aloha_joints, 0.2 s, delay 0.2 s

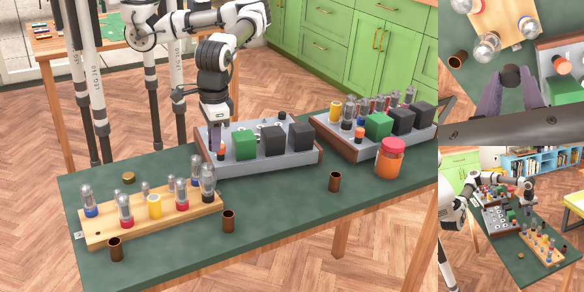R joints -48 103 88 103 77 89 51, 737 -38 169, 0 0 -100, -96 27 0, 24. Torso joints 625. Base. Camera 1504 -473 729, -73 42 -54, 51 86 -1
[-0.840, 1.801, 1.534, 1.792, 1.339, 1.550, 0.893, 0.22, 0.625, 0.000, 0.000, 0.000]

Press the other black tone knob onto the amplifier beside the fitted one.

[-1.126, 1.794, 1.489, 1.978, 1.330, 1.554, 0.987, 0.00, 0.625, 0.000, 0.000, 0.000]
